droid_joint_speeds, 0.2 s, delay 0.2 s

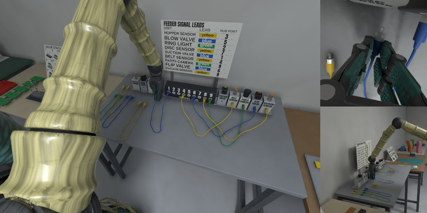R joints 121 -13 2 88 10 -32 9, 808 -72 52, 0 1 -100, -10 -100 -1, 13. Torso joints 754. Base. Camera 114 -407 722, 64 30 -70, 37 -93 -7

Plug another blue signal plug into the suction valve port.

[0.02, 0.30, -0.10, 0.06, -0.13, 0.02, -0.26, 1.00, 0.001, 0.000, 0.000, 0.00]
